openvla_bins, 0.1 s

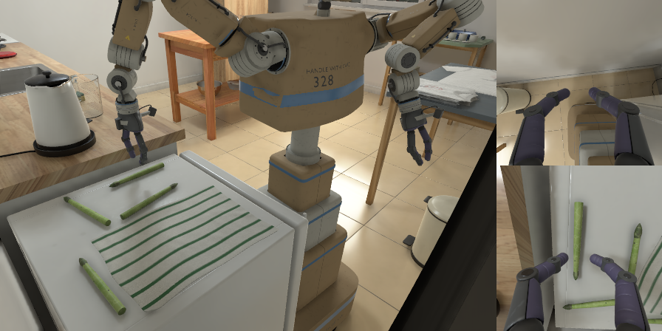R -336 -26 993, -1 86 51, 73 35 -59, 34, tips 0 -25 146, 0 25 147. L 525 -22 986, 30 95 11, -77 31 -56, 29, tips 0 23 146, 0 -23 147. Base. Camera 1409, 2 -86 -51

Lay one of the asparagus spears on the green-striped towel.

126 137 134 128 128 128 69 128 128 128 128 128 128 128 128 128 128 128 128 59 128 128 128 128 128 128 128 128 128
